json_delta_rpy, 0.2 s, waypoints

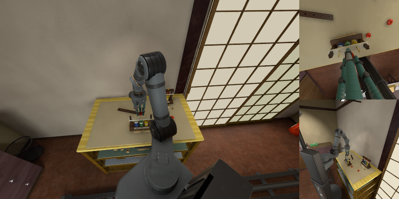R 446 -172 208, 0 0 -100, -9 -100 0, 32. Base. Camera 1 116 865, 54 -46 -70, -65 -76 0

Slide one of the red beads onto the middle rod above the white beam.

{"arm": {"position": {"x": -0.5, "y": -0.4, "z": -22.2}, "rotation": {"roll": 0.0, "pitch": -0.1, "yaw": -0.1}, "grip": 0.00}}
